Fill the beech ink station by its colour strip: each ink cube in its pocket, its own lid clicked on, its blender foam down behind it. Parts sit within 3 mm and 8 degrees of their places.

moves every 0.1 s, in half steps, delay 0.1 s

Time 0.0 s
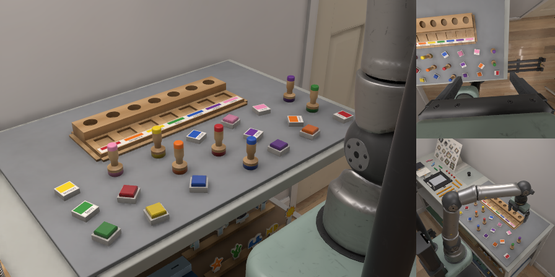C531 R545549492500600500578500562110e558493403

hold
R500506500
R500518500e500518500
R500534500e500536500
R500546500e500544500
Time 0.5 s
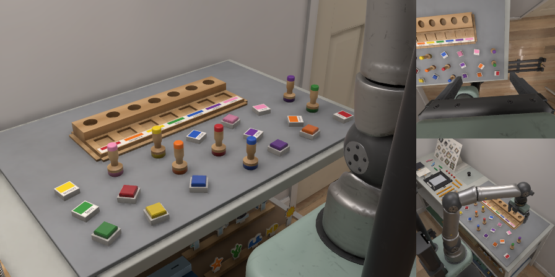C531 R545553492500600500578500562110e558495403

R500550500e500542500
R500546500e500540500
R500540500e500540500
R500534500e500540500
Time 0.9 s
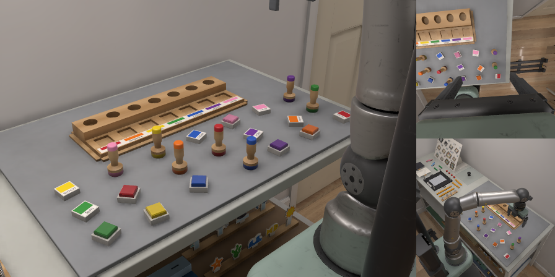C531 R545563492500600500578500562110e558504403

R500522500e500536500
hold
hold
hold
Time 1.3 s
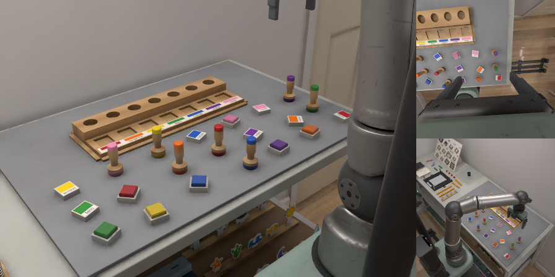C531 R545567492500600500578500562110e558511403

hold
hold
R488506493500496500500
R473512486500494500500
R457518478500492500500
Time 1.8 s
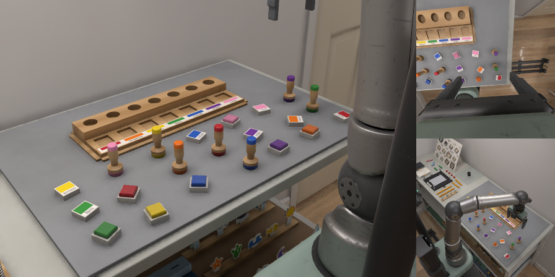C531 R544567492500600500577500563110e558511403

R445524471500490500460
R430536464500488500460
R423548461500488500462
R421558460500490500500
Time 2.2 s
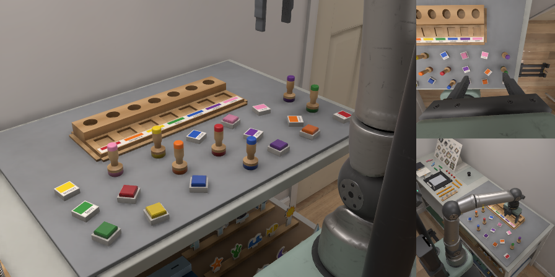C531 R532573486500600500572500569070e558510399

R427566462499490502500
R440578467499488502500
R454586474500488500500
R470580484500490500500
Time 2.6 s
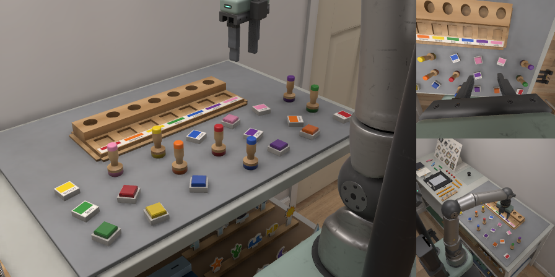C531 R516588477500600500566500575054e556510399

R484568492499490502500
R493552495499490502500
R499538497500492500500
R500522500
